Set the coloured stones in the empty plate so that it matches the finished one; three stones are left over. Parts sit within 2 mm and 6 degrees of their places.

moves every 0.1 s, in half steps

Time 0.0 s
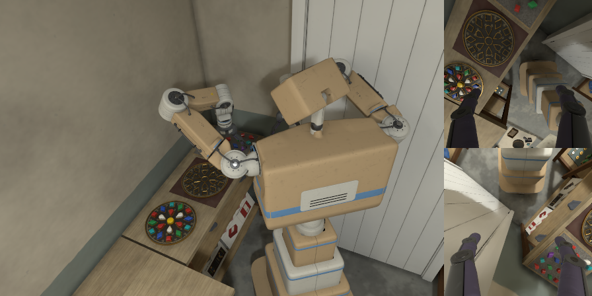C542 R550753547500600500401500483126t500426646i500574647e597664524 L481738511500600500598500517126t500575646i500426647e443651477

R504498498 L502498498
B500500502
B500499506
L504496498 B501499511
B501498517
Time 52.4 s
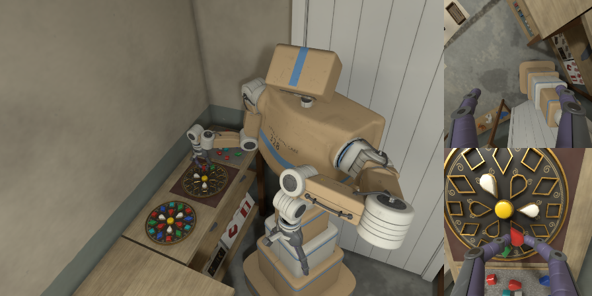C542 R441799550500600500412500548018t500482645i500516646e506749540 L526724375500600500447500585126t500575646i500426647e570647346

R502500500
R502510500
R502520498
R502520498
R502518500t500508497i500489496
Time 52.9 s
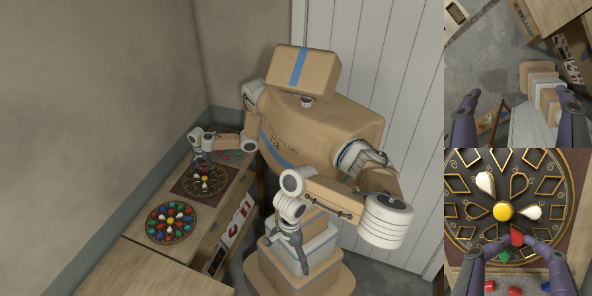C542 R442803549500600500412500548018t500482645i500516646e506749538 L526724375500600500447500585126t500575646i500426647e570647346

R502510502t500503499i500496499
R502504500t500499500i500501500
Rt500496500i500503500
hold
R500498502
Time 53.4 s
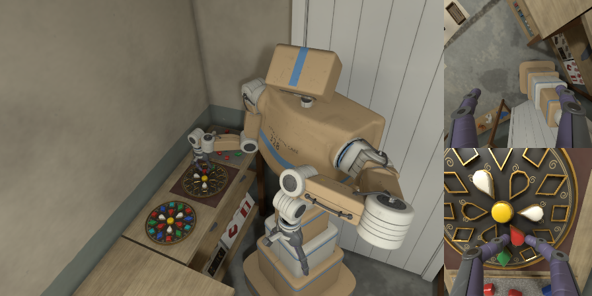C542 R442805549500600500412500548025t500478646i500519646e506749537 L526724375500600500447500585126t500575646i500426647e570647346

Rt500499500i500502500
R500494502
R502484500i500502500
R502472502
R503462508
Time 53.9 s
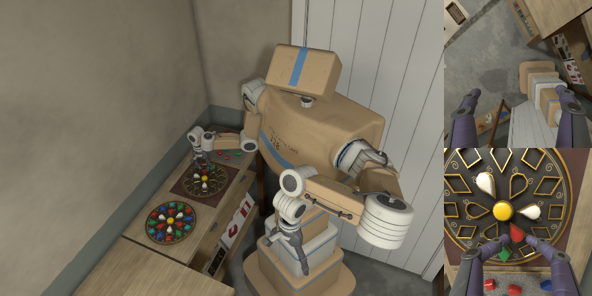C542 R441801549500600500412500548027t500478646i500522646e506749538 L526724375500600500447500585126t500575646i500426647e570647346

R506460519500498500500
R509468545500494498500
R511482569500492498500
R513492591502492500500
R517496605502492500500
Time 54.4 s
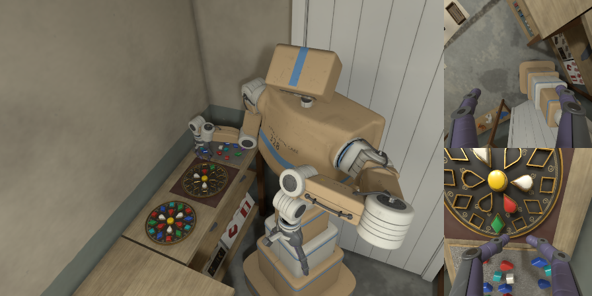C542 R444796566501600501410500543028t500478646i500522646e505748543 L526724375500600500447500585126t500575646i500426647e570647346

R519498613502492498500
R517498613504492498500
R518498615504492500500
R518498615504492500500
R520498615504492500500
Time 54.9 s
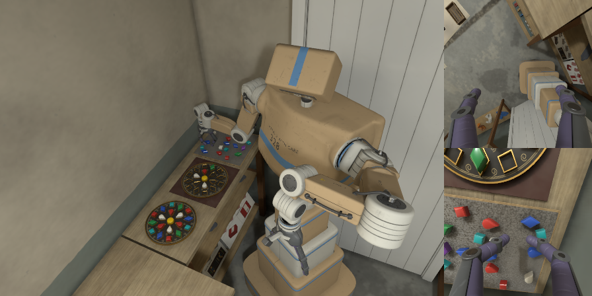C542 R448796596502600502407501536028t500478646i500522646e498745550 L526724375500600500447500585126t500575646i500426647e570647346

R517496613504492500500
R517498613504492500500
R517502611504492500500
R516506601504492500500
R515510589504494500500
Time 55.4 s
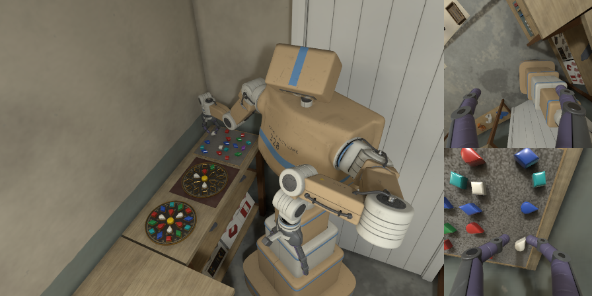C542 R452798623502600503404501529028t500478646i500522646e490735565 L526724375500600500447500585126t500575646i500426647e570647346

R513512565504494500500
R508510543
R504504522504498500500
hold
hold
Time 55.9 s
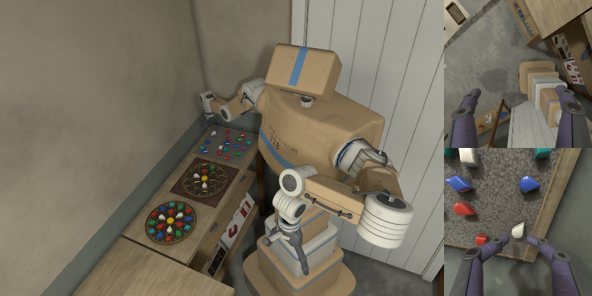C542 R453800631502600505404501527028t500478646i500522646e487728572 L526724375500600500447500585126t500575646i500426647e570647346

R504498500
R504500500
R504510498
R502520496500498502500
R502522496
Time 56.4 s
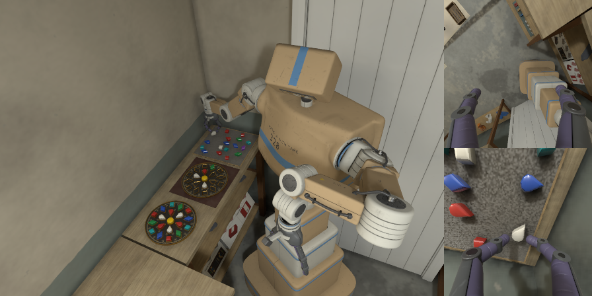C542 R453803631501600505404500526028t500478646i500522646e487728572 L526724375500600500447500585126t500575646i500426647e570647346

R502516498t500504500i500496500
R502508500
R502502500
Rt500504500i500496500
Rt500501500i500497500
Rt500505498i500491497
R504498500t500509496i500485494
R504496500t500510496i500485494
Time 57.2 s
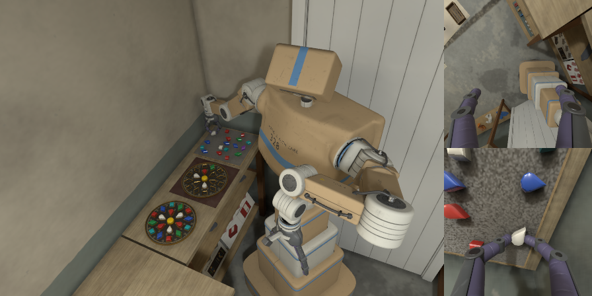C542 R453806631501600505404500526019t500482645i500517646e486728573 L526724375500600500447500585126t500575646i500426647e570647346

R502484500t500510496i500485494
R502472498t500510497
R503460492
R504456481500502500500
R502466460500504500500
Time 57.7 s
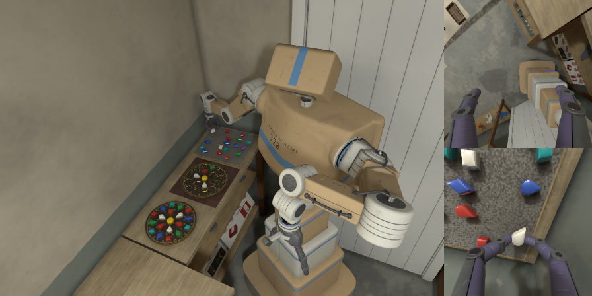C542 R453799629501600505404500527018t500482645i500517646e488731570 L526724375500600500447500585126t500575646i500426647e570647346

R502480438500506500500
R501490413500506500500
R502494399500506500500
R503498393498506500500
R503500393498506498500
